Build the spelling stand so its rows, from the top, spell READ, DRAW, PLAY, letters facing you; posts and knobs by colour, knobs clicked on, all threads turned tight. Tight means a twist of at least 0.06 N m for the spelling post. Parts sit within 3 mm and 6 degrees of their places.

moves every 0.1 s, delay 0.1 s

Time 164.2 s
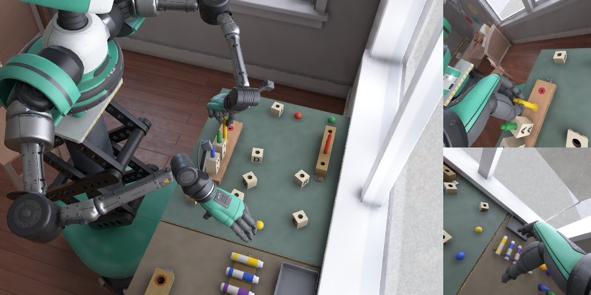C551 R506746385500600499595500469096t515488623i521606624m504606625r487607622l472604602e402709368 L507758483500600499557500418008t516467624i524444625m506445625r490457556l478458551e498688536

Lt500506500i500491500m500490500r500501502l500501501
Lm500490500r500503503l501503503
Lt500502500m500493500r500502506l501502505
Lm500498500r500501504
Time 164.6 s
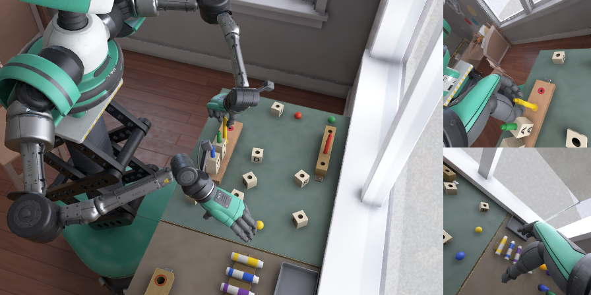C551 R506746385500600499595500469096t515488623i521606624m504606625r487607622l472604602e402709368 L507758483500600500557500418022t515472624i524436625m506435625r490460558l478461553e498688536

L499500500500496500500r500500503l500500502
L499500500500485500500i499500500r500500502l500500502
L500500500500470500500m501500500r500500502
L500499501500456500500r500500502e500506519
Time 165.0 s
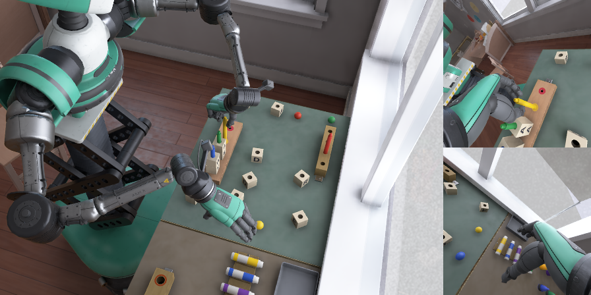C551 R506746385500600499595500469096t515488623i521606624m504606625r487607622l472604602e402709368 L506758483500600500567500426022t515471624i524435625m506434625r490460563l478461557e498689538

L500499501500447500500r500500502l500500502
L500499500500443500500r500500502e498503535
L500500500500442500500r500500502
L500500500499442500500l501500501e492500548
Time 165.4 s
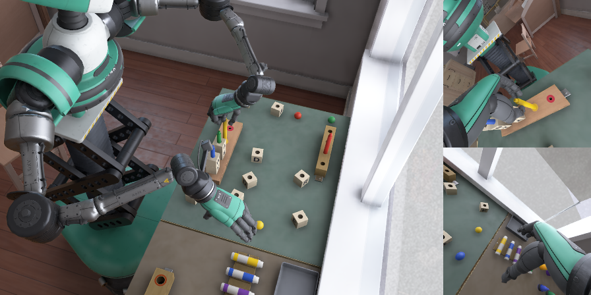C551 R506746385500600499595500469096t515488623i521606624m504606625r487607622l472604602e402709368 L506758483501600501599499490022t515471624i523435625m507434625r490460565l478461559e498691551

L500500500499442500500
L500499500499442500500e485496550
L500499500499442500500
L500499500499442500500
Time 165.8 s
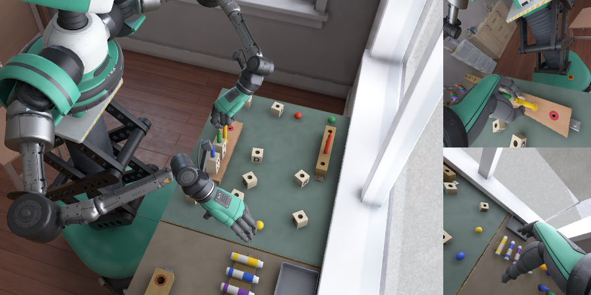C551 R506746386500600499595500469096t515488623i521606624m504606625r487607622l472604602e402709368 L507758483500600501576499565022t515471624i523435625m507434625r490460566l479461559e493690570

L500499500499445499500e480487537
L499500500500452499500e484480526
L499499500499457499500
L499499500499460500500
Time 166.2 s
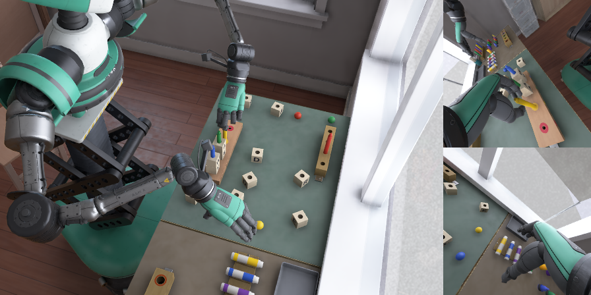C551 R506745385500600499595500469096t515488623i521606624m504606625r487607622l472604602e402709368 L507758483501600501514499599022t515471624i523435625m507434625r490460566l479461559e486684582

L499499500499462500500e493497509
L499499499500463500500e496509507
L500500500500461500500
L501500500500457500500
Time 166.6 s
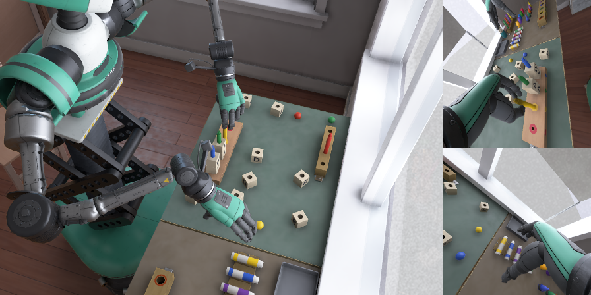C551 R506746385500600499595500469096t515488623i521606624m504606625r487607622l472604602e402709368 L506758483500600500468500595022t515471624i523435625m507434625r490460566l479461559e484684584

L502498500500453499500
L501499499500448499500
L501500499500444499500
L501500500500442500500e524508452
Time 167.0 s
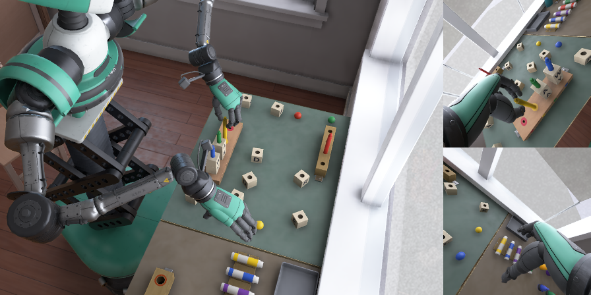C551 R506745386500600499595500469096t515488623i521606624m504606625r487607622l472604602e402709368 L507757483500600500413500549022t515471624i523435625m507434625r490460566l479461559e490690576

L501500501501442500500i500502500m500502500
L500500501501442500500t500497500i500504500m500505500e518510445
L499501500501443500500i500504500e514509447
L499500500501451500500t500497500i500505500m500505500e510497455
